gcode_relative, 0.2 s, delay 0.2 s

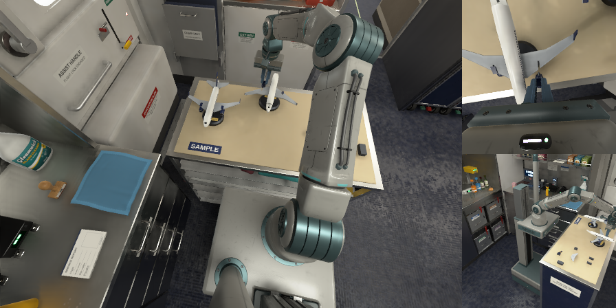R 678 139 102, 0 0 -100, 8 100 0, 9. Base. Camera -14 162 689, 45 9 -89, 19 -98 0

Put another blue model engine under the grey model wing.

G91 G1 X-0.1 Y0.1 Z-0.8 A0.0 B0.0 C0.0 S6.2
